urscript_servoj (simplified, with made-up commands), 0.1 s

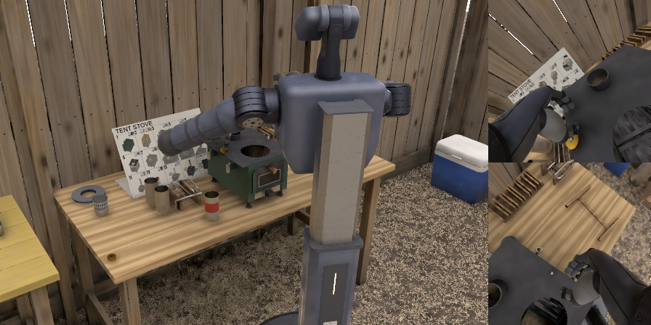R joints 74 16 -80 79 69 -84 125, 576 21 982, -16 60 -79, 43 -67 -60, 28, tips 15 25 124, 21 68 125, 4 69 125, -13 69 122, -28 71 109. L joints 40 49 -58 115 15 -87 81, 537 258 945, 12 5 -99, -89 -43 -13, 29, tips 15 -29 123, 24 -73 125, 6 -73 126, -10 -40 66, -22 -39 59. Torso joints 779. Base. Camera -1336 480 1836, 88 -15 -46, -16 -99 1
right: servoj([1.2873, 0.2717, -1.4044, 1.3703, 1.2002, -1.4713, 2.1892])
right: rq_move(181)
right: set_thumb([0.015, 0.025, 0.124])
right: set_index([0.021, 0.068, 0.125])
right: set_middle([0.004, 0.069, 0.125])
right: set_ring([-0.013, 0.069, 0.122])
right: set_little([-0.028, 0.071, 0.109])
left: servoj([0.6912, 0.8531, -1.0045, 2.0127, 0.2543, -1.5267, 1.4120])
left: rq_move(178)
left: set_thumb([0.015, -0.029, 0.123])
left: set_index([0.024, -0.073, 0.125])
left: set_middle([0.006, -0.073, 0.126])
left: set_ring([-0.010, -0.040, 0.066])
left: set_little([-0.022, -0.039, 0.059])
set_torso([0.779])
set_base([0.000, 0.000, 0.0000])

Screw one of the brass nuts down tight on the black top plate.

right: servoj([1.2871, 0.2721, -1.4048, 1.3743, 1.1991, -1.4721, 2.1926])
right: set_index([0.021, 0.069, 0.125])
right: set_middle([0.004, 0.068, 0.126])
right: set_ring([-0.013, 0.069, 0.121])
right: set_little([-0.028, 0.071, 0.110])
left: servoj([0.6737, 0.8717, -1.0131, 2.0558, 0.2458, -1.5432, 1.4367])
left: rq_move(151)
left: set_thumb([0.017, -0.018, 0.125])
left: set_index([0.024, -0.072, 0.126])
left: set_ring([-0.010, -0.040, 0.067])
left: set_little([-0.021, -0.039, 0.059])
set_base([0.000, 0.000, -0.0006])
